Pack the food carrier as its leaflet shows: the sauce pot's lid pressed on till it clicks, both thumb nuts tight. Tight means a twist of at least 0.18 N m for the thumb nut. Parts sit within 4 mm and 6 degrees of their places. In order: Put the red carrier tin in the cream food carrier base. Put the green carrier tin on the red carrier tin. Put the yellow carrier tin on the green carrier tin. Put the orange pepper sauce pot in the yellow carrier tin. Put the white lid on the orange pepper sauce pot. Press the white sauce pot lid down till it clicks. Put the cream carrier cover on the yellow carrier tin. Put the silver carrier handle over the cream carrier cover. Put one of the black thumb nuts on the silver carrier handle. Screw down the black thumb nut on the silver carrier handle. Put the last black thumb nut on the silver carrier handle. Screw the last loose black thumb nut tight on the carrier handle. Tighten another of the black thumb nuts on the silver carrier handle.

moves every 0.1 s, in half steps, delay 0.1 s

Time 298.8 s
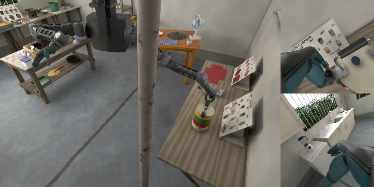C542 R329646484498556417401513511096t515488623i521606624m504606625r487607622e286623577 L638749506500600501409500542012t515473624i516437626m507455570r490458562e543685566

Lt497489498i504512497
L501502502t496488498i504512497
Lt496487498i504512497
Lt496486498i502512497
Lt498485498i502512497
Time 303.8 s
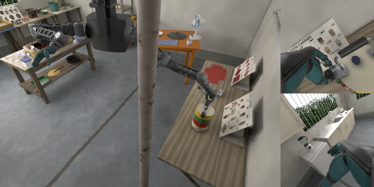C542 R329646484498556417401513511096t515488623i521606624m504606625r487607622e286623576 L638750506500600501409500542007t499470625i532440626m507455570r490458562e543685566

Lt513507500i487493500
Lt514505500i487495500
Lt509500500i492501500
Lt504493499i497507499
Lt502488498i500512498
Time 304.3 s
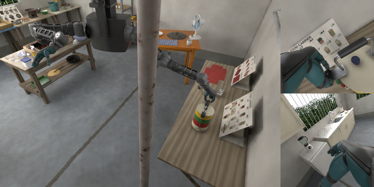C542 R329646484498556417401513511096t515488623i521606624m504606625r487607622e286623576 L638750506500600501409500542016t515476625i516434626m507455570r490458562e543686566

Lt499489497i502512497
Lt498490498i502512497
Lt498490498i503512497
Lt497489498i503512497
Lt496488498i504512497
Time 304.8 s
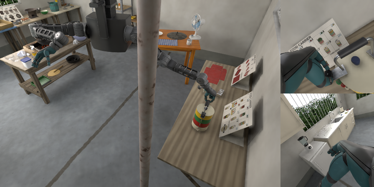C542 R329646484498556417401513511096t515488623i521606624m504606625r487607622e286623577 L638750506500600501409500542011t513473625i518437626m507455570r490458562e543686566

Lt496487498i504512497
Lt497486498i504513497
Lt499486498i503513497
Lt501486498i501513497
Lt497496500i503502500
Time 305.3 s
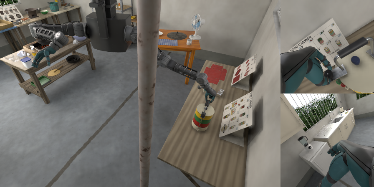C542 R329646484498556417401513511096t515488623i521606624m504606625r487607622e286623576 L638750506500600501409500542005t503469625i528443626m507455570r490458562e543686566

Lt497499500i503499500
Lt496501500i504496500
Lt499502500i502496500
Lt504505500i496493500
Lt511507500i489493500
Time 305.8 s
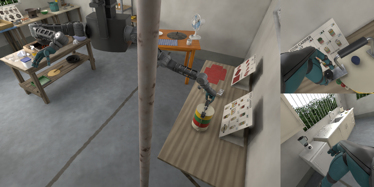C542 R329646484498556417401513511096t515488623i521606624m504606625r487607622e286623577 L638750506500600501409500542010t500471625i530439626m507455570r490458562e543686566

Lt514506500i486494500
Lt511503499i489498499
Lt506496499i495504499
Lt503490498i500510498
Lt501488498i501513498
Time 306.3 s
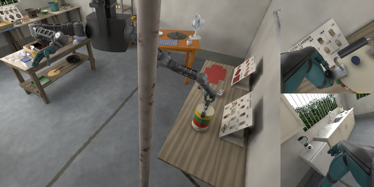C542 R329646484498556417401513511096t515488623i521606624m504606625r487607622e286623577 L638750506500600501409500542013t515473624i516436625m507455570r490458562e543686566

Lt498490498
Li502511497
Lt497489498i504511497
Lt497488498i505512497
Lt496487498i504512497
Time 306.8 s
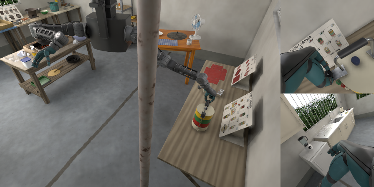C542 R329646484498556417401513511096t515488623i521606624m504606625r487607622e286623577 L638750506500600501409500542011t513473624i518438626m507455570r490458562e543686566

Lt496487498i503512497
Lt497486498i502512497
Lt499486498i501512497
Lt501486498i500512497
Lt497497500i504501500
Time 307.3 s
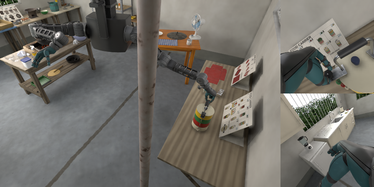C542 R329646484498556417401513511096t515488623i521606624m504606625r487607622e286623577 L638750506500600501409500542005t503469625i527443626m507455570r490458562e543686566

Lt495500500i505497500
Lt496501500
Lt501504500i499494500
Lt509507500i492493500
Lt514507500i487493500
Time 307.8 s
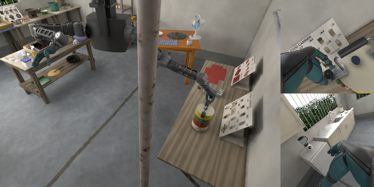C542 R329646484498556417401513511096t515488623i521606624m504606625r487607622e286623576 L638750506500600501409500542011t502473625i528437626m507455570r490458562e543686566

Lt513505499i487495500
Lt508499499i493502499
Lt504492498i498508498
Lt501488498i500513498
Lt498489498i501512498
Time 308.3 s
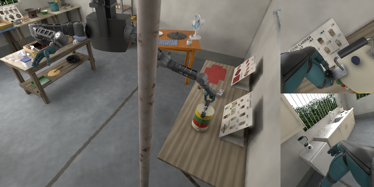C542 R329646484498556417401513511096t515488623i521606624m504606625r487607622e286623577 L638750506500600501409500542012t516473624i516436625m507455570r490458562e543686566

Li502512497
Lt498490498i504511497
Lt497489498i504512497
Lt496488498i504512497
Lt497487498i504512497
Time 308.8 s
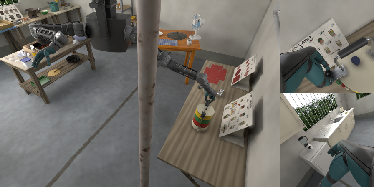C542 R329646484498556417401513511096t515488623i521606624m504606625r487607622e286623577 L638750506500600501409500542011t510472624i520438626m507455570r490458562e543686566

Lt497486498i503513497
Lt499485498i502513496
Lt500486498
Lt497496500i503502500
Lt496499500i504499500
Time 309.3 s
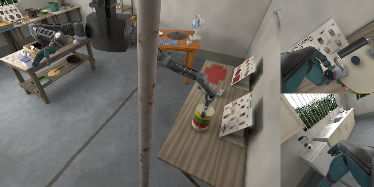C542 R329646484498556417401513511096t515488623i521606624m504606625r487607622e286623577 L638750506500600501409500542005t501469625i528443626m507455570r490458562e543686566

Lt496501500i504497500
Lt500503500i501495500
Lt506506500i495493500
Lt513508500i489493500
Lt514506500i486495500
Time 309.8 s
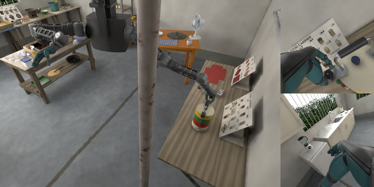C542 R329646484498556417401513511096t515488623i521606624m504606625r487607622e286623576 L638750506500600501409500542014t505474625i525435626m507455570r490458562e543686566

Lt510502500i490499500
Lt505495499i496506499
Lt502489498i500511498
Lt501487498i501512498
Lt498490498i502511498
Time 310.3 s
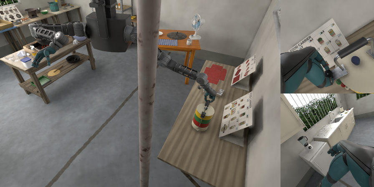C542 R329646484498556417401513511096t515488623i521606624m504606625r487607622e286623577 L638750506500600501409500542012t515473624i515436626m507455570r490458562e543686566

Li503511497
Lt497489498i504511497
Lt496488498i504512497
Lt496487498i504512497
Lt496486498i503512497
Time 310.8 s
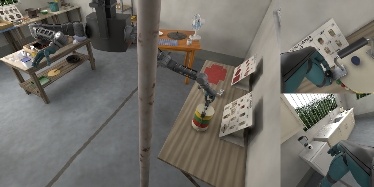C542 R329646484498556417401513511096t515488623i521606624m504606625r487607622e286623577 L638750506500600501409500542010t510472625i521438626m507455570r490458562e543686566

Lt498486498i502512497
Lt500486498i501512497
Lt501486498i499511497
Lt496498500i503500500
Lt495501500i505497500
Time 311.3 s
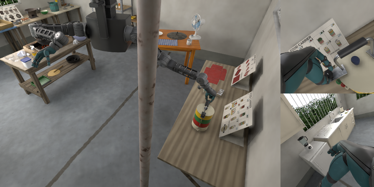C542 R329646484498556417401513511096t515488623i521606624m504606625r487607622e286623577 L638750506500600501409500542004t501469625i528444626m507455570r490458562e543686566

Lt497502499i504496500
Lt503505499i498493500
Lt510507500i490492500
Lt514507500i486493500
Lt512504500i488498500
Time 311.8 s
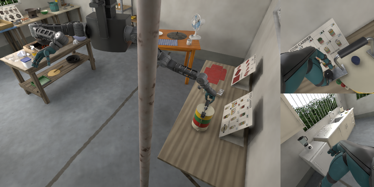C542 R329646484498556417401513511096t515488623i521606624m504606625r487607622e286623576 L638750506500600501409500542014t506474625i524435626m507455570r490458562e543686566

Lt507498499i494503499
Lt503491498i499510498
Lt502487498i501513498
Lt499490499
Lt498490498i502511497
